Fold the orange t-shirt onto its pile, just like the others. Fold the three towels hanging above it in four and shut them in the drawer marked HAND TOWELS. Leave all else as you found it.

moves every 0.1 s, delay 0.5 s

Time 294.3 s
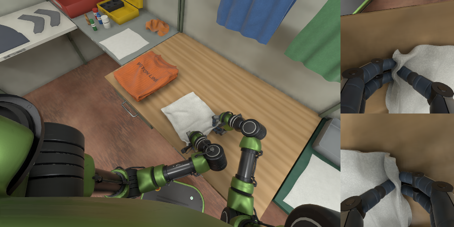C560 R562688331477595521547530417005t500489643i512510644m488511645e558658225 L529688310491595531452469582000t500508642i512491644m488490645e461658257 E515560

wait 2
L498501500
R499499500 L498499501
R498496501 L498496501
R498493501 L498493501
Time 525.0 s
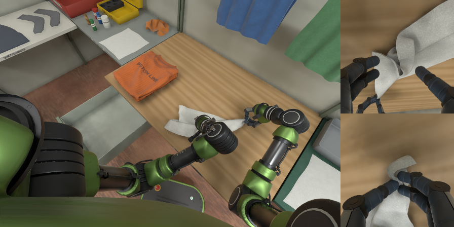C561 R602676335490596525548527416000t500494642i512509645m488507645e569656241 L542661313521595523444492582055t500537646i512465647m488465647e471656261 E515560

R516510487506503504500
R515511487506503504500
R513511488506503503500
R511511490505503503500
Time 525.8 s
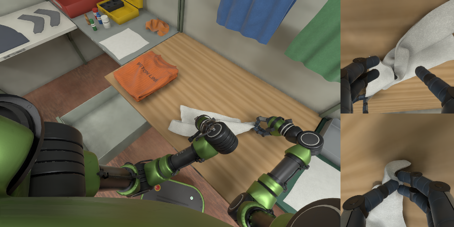C561 R614681327481589541538545419000t500494642i512509645m488507645e568657234 L542661313521595524444492582055t500537646i512465647m488465647e471656261 E515560

hold
hold
hold
R499498499t500514493i500486494m500489495
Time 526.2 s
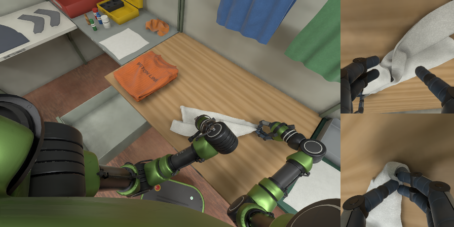C561 R618684324480587545535549420000t500494642i512509645m488506645e567658233 L542661313521595524444492582055t500537646i512465647m488465647e471656261 E515560

R499498498t500505497i500494497m500496498 L500500499t500499500
R500497498t500494502i500503500m500505501 L501500499
Rt500490503i500506501m500509502 L503500499501501500500i500501500m500501500
R500497498t500486503i500510501m500514502 L504501499t500499500
Rt500490502i500507501m500509501 L505502499500502499500
R499498498t500492501i500508501m500508501 L507503499500502499500t500496499i500503499m500503499
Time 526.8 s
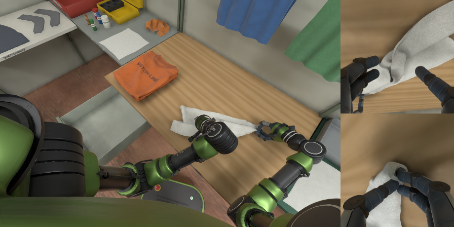C561 R618685324480587546534550420000t500494642i512509645m488506645e567658233 L542661313521595524444492582055t500537646i512465647m488465647e471656261 E515560

R499498498t500496500i500504500m500504500 L508503498500503499500t500499500i500501500m500501500
R500497498t500495500i500506500m500507500 L510503498t500496500i500503500m500503500
Rt500497500i500503500m500504500 L511504498500503500500t500500501i500500501m500500501
R500497498t500494500i500506500m500507500 L512504498500504499500m500501500
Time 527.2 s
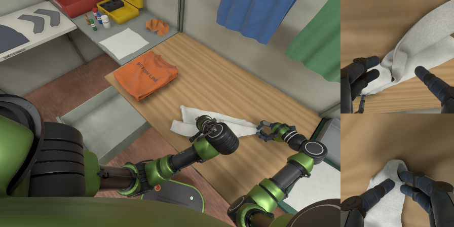C561 R618684324480587546534550420012t500485645i512514646m488513646e567658233 L543662313521595524444492583054t500536646i512465647m488465647e472656261 E515560

L512504498501504499500t500501500i500501500
R500497498500500499500 L512504498501504499500i500501500
R500495497499500499500 L513504497501503499500t500498500
R502492495498500498500 L513505498500504499500t500499500i500501500m500501500
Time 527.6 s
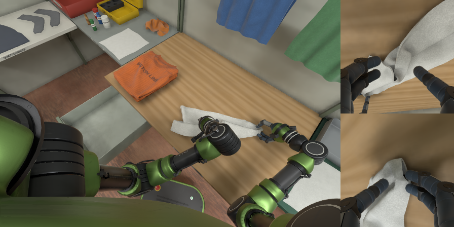C561 R618684323480587546534550420027t500477646i512521647m488521646e567658232 L546663313523595523446492584050t500534645i512467646m488467646e472656261 E515560

R502489493496500498500 L513505498500504499500
R502486493494500497500 L512505498500504499500t500499500i500501500
R501484493493500496500 L513504498501504499500
R498483495492500496500 L512504498t500496499i500503499m500503500
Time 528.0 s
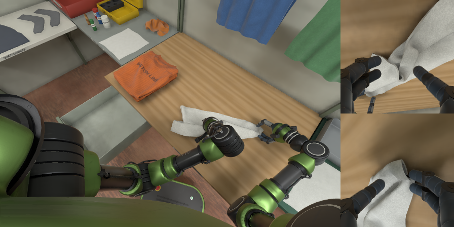C561 R618683323480587546534550420037t500472646i512527647m488526646e567658232 L550665312524594523450492586049t500534646i512467647m488468647e474655261 E515560

R495483497491500497500 L512504498500503499500t500499500i500502500m500502500
R492484499491499497500 L511504498500503499500t500496499i500503499m500502499
R491485501490500497500 L509504498500503499500t500499500i500501500m500501500
R488486503490500498500 L508503498501503500500t500500501
